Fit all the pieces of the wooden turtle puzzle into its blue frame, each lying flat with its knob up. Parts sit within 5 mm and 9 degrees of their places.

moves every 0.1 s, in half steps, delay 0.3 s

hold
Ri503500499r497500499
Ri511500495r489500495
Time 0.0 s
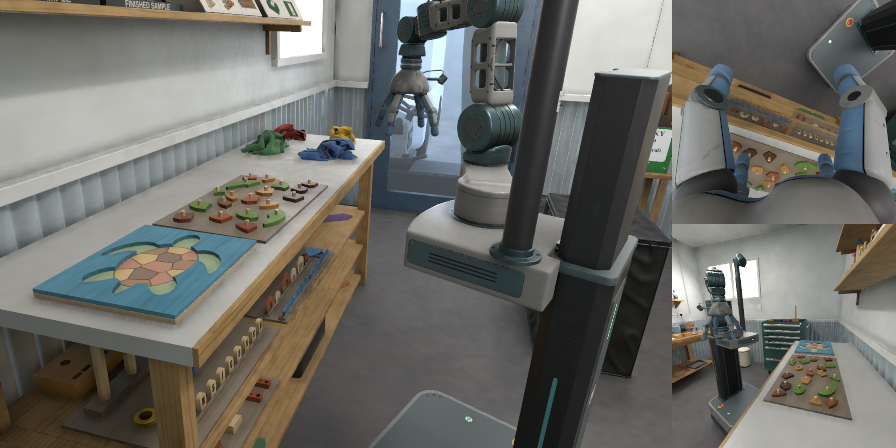C521 R549562617500600500439500421161t500407658i593500658m500593658r407500658e584483555

Ri518500490r482500490
Ri521500487r479500487
hold
Ri513500491r487500491
Ri508500494r492500494
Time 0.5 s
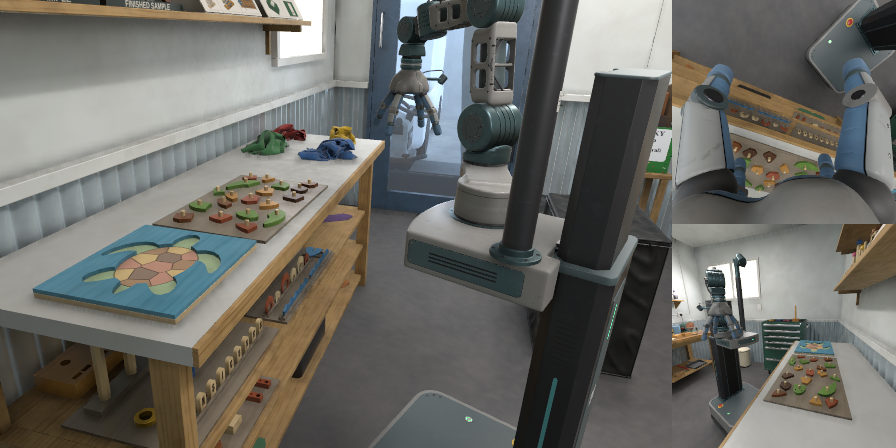C521 R549562617500600500439500421161t500407658i605500652m500593658r395500652e584483555

Ri507500494r493500494
Rt500501500i504500496m500499500r496500496
R504502510t500512500m500488500
R509504526
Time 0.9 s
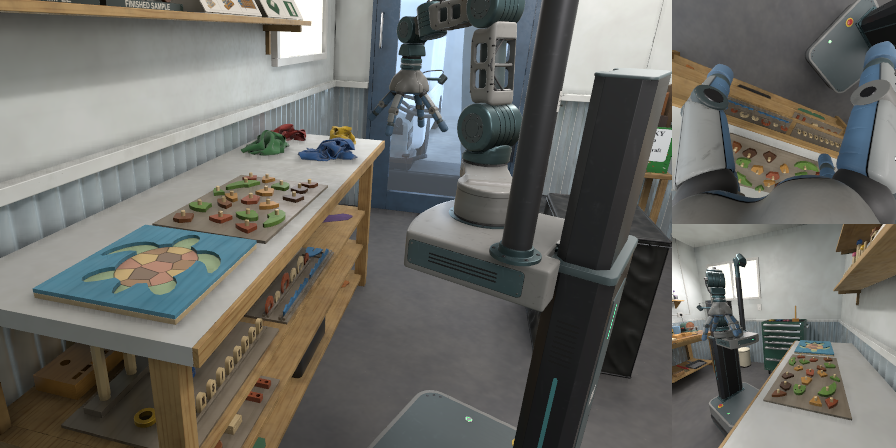C521 R549562617500600500439500421161t500407658i621500641m500593658r379500641e584483555

R515508544t500511500m500489500
R518510559t500510499m500490499
R520510565t500511500m500489500
R520510565t500511500m500489500
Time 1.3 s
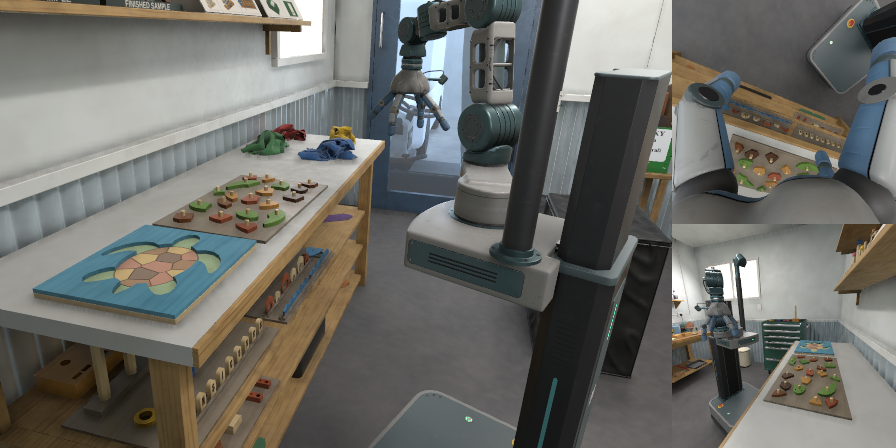C521 R551563622500600500439500421144t500419658i624500638m500582658r376500638e583484559

R517508552t500512500m500489500
R511506536t500511500m500489500
R505504520t500511500m500489500
Rt500512500m500489500
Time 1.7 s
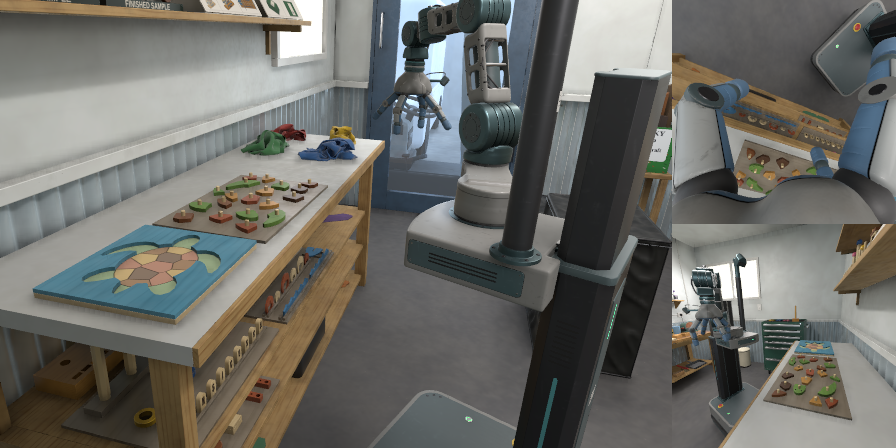C521 R555565635500600499439499421119t500432658i624500638m500570658r376500638e580487569

Rt500512500m500489500
Rt500512500m500489500
Rt500512500m500488500
Rt500512500m500488500
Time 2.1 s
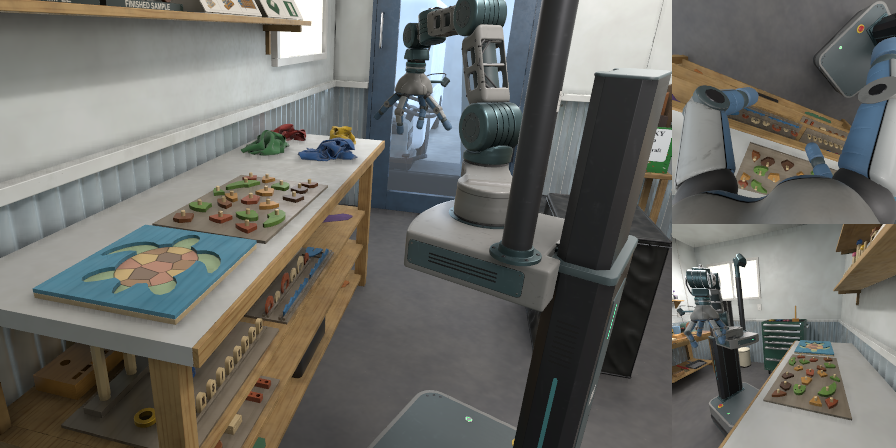C521 R556566638500600500439500421095t500445658i624500638m500559658r376500638e580488571

Rt500513500m500487500
Rt500513500m500487500
Rt500513500m500487500 B504500503
Rt500512500m500487500 B513500510
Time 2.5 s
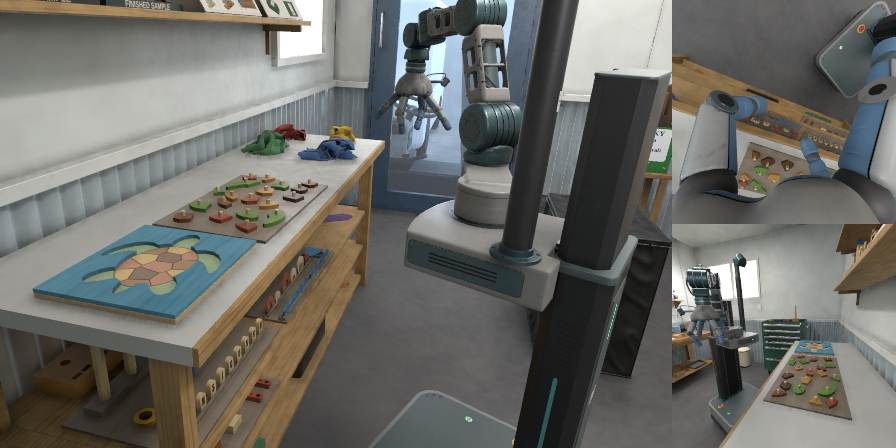C521 R555566638500600500439500421067t500459658i624500638m500546658r376500638e580488571

R498500502t500506500m500487500 B525500519
Rt500502499m500497499 B536501529
Rt500511495i498500502m500485493r502500502 B546502537
R496500500t500503499i501500500m500496498r499500500 B554502542
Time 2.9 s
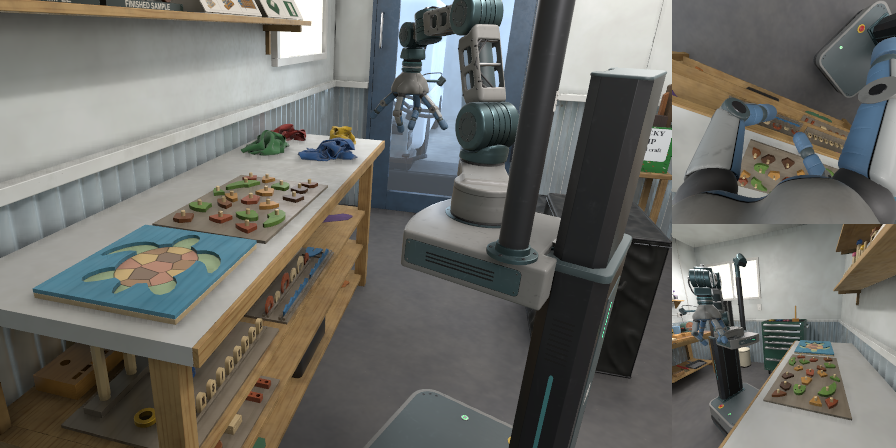C521 R550566639500600500440500420037t500475658i624500638m500530658r376500638e577488572

Rt500510496i498500502m500483493r502500502 B559502543
Rt500514492i494500505m500475487r506500505 B561503546
R498500498t500520488m500469480 B561503547
Rt500491505i502500498m500511507r498500498 B559502543
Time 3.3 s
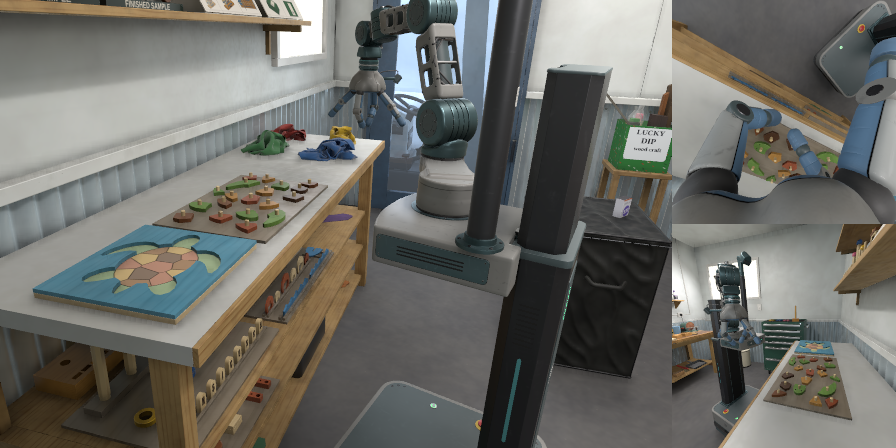C521 R510566646500600500452500412018t500482655i624500638m500519654r376500639e545488584

Rm500518510 B554502538
Rt500487506m500518509 B547502535
B537501528
R504498500 B526501518
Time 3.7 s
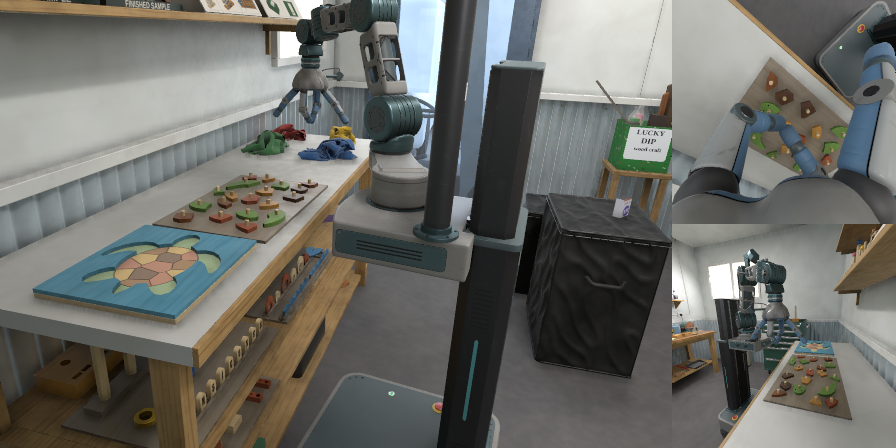C521 R473566648500600500463500407002t500487653i620500641m500508651r380500641e519488590

B514500510
hold
hold
R502500500
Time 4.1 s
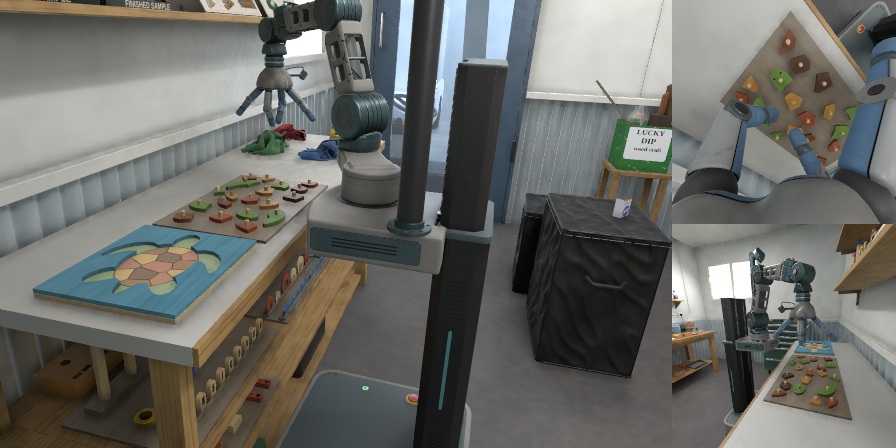C521 R450566647500600500471500404026t500477657i624500638m500523657r376500638e497488593

hold
hold
hold
R506542504500502500500
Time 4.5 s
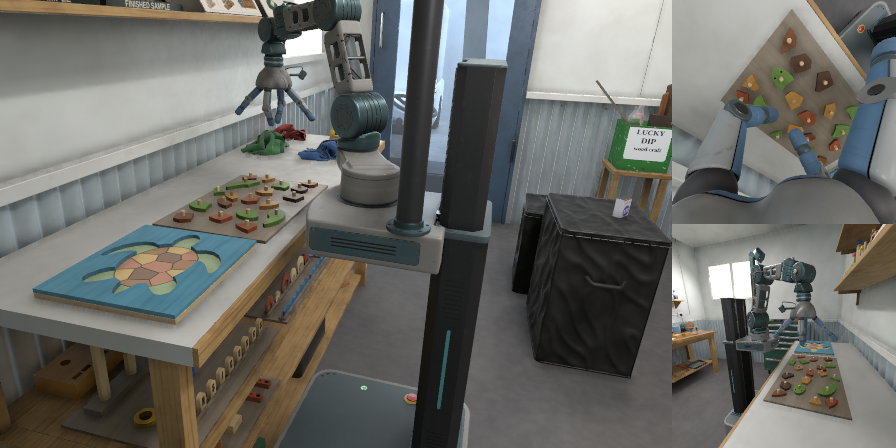C521 R450566647500600500470500404027t500477657i624500638m500523657r376500638e496488593

R510586508500504500500
R512608512500506500500
R512608512500506500500
R514610510500506500500
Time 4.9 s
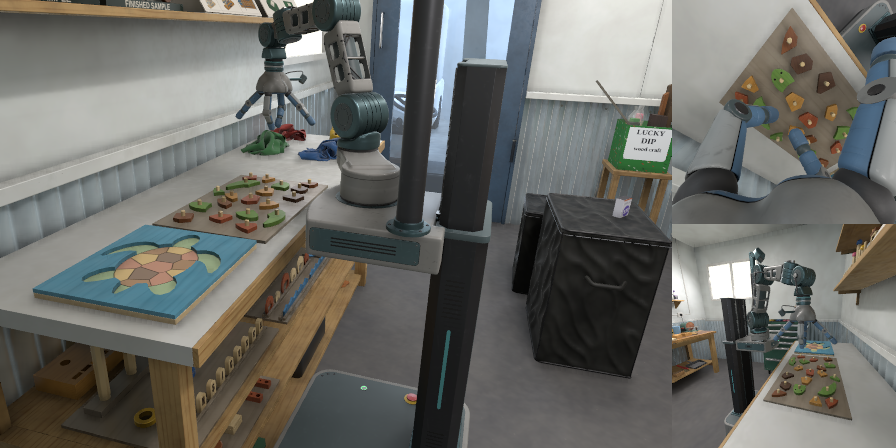C521 R450572648500600500470500405027t500477657i624500638m500523657r376500638e496488594

R516606510502506500500
R512586510
R508564506502502502500
R504540502
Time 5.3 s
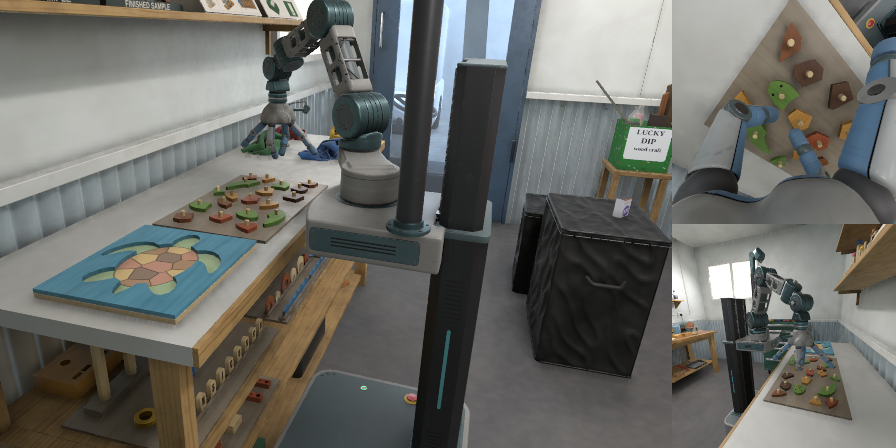C521 R453595650500600499466499406027t500477657i624500638m500523657r376500638e492492601

R502522500500502500500
R500510500
hold
hold
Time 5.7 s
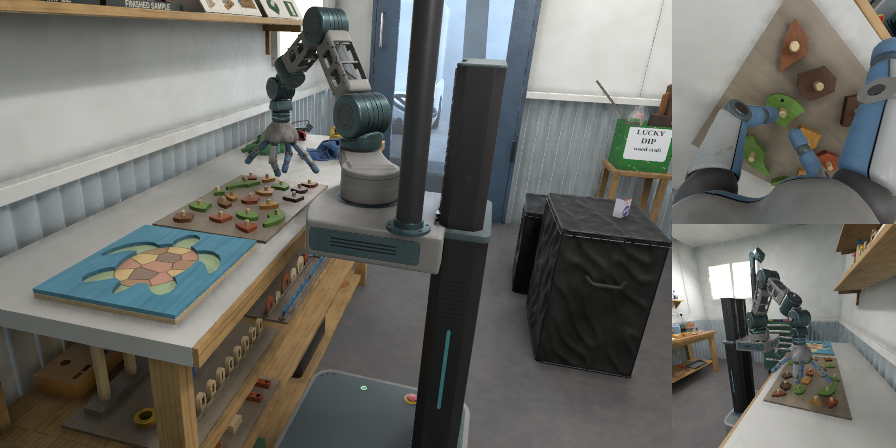C521 R454608651500600500464500407027t500477657i624500638m500523657r376500638e489497607

hold
R498522500t500505500m500495500
R498544502t500509500
R500538502t500504500
R500516500t500504500m500495500
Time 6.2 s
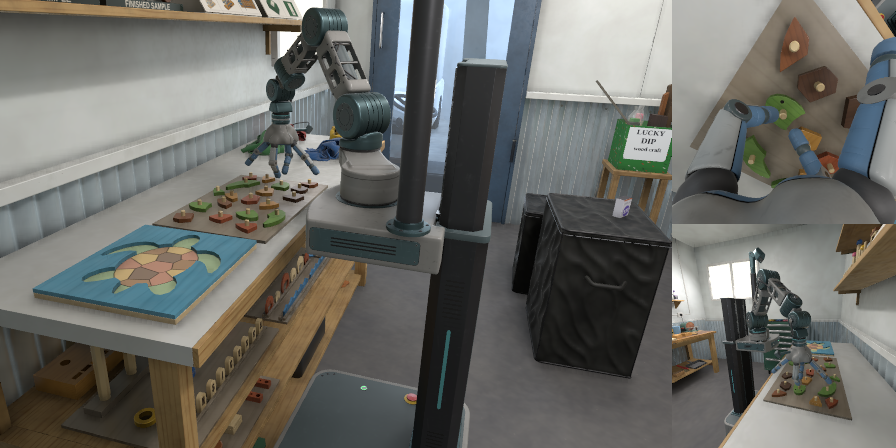C521 R454609651500600500464500407027t500477657i624500638m500523657r376500638e488497608

Rt500503500m500495500
R500500500t500502499m500496498
Rt500512494i497500503m500483490r503500503
R500498500t500504498i499500501m500494497r501500501
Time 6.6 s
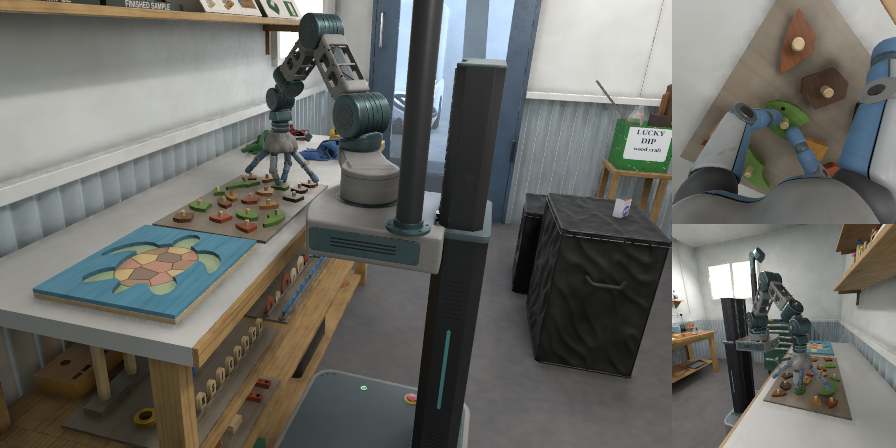C521 R454615652500600500464500407016t500483657i624500638m500518657r376500638e486501610

R500486500t500510495i496500504m500485492r504500504
R500474498t500518490i493500505m500473483r507500505
R498464492t500524484i493500505m500465474r507500505
R493460480t500522485i493500505m500467475r507500505
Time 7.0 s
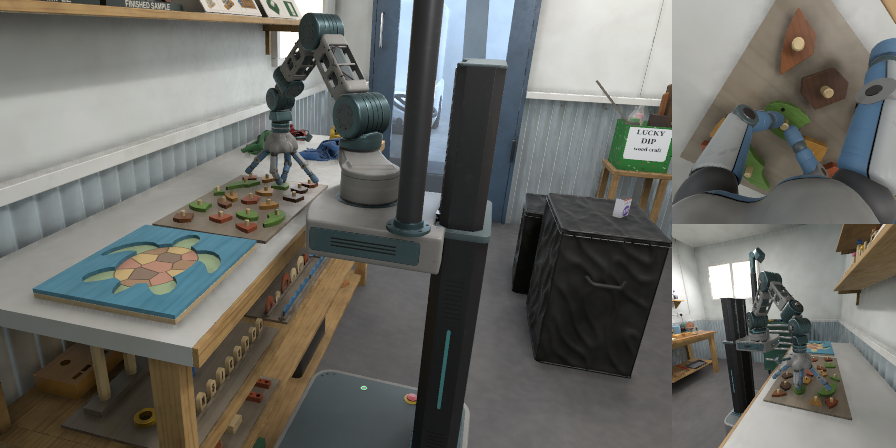C521 R454615652500600500464500407007t500487656i622500640m500513656r378500640e486501610

R485466460t500521486i493500505m500468477r507500505
R478476439500498500500t500520488i493500505m500469478r507500505
R470486419t500519488i493500505r507500505
R467494405i493500504r507500504
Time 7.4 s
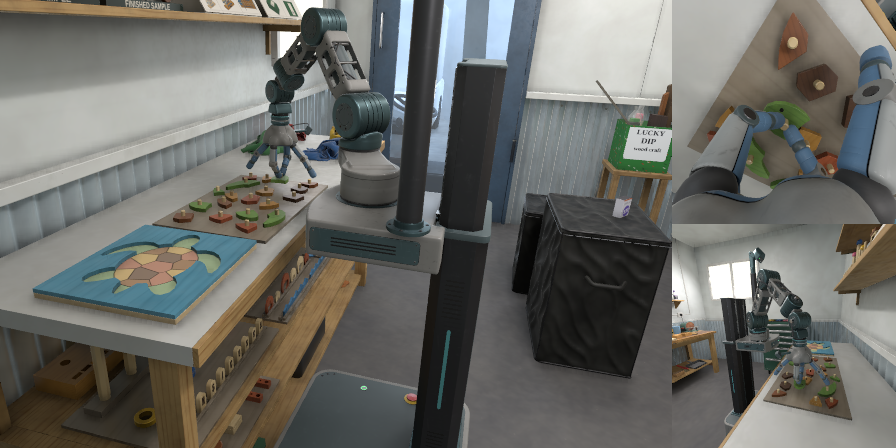C521 R454608650500600500464500407005t500488655i615500645m500512656r385500645e488497606

R465498401500498500500i493500504r507500504
R463498399i492500504m500470479r508500504
R463500399
R465500401498498500500i494500503r506500503e487492460
